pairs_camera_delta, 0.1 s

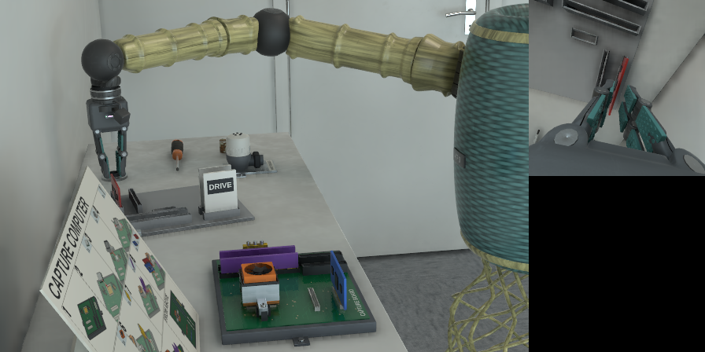R -326 -20 1782, 3 95 31, -95 13 -29, 20. Camera 626, -3 -95 -31

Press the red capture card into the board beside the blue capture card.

position x=+0 y=+0 z=-1
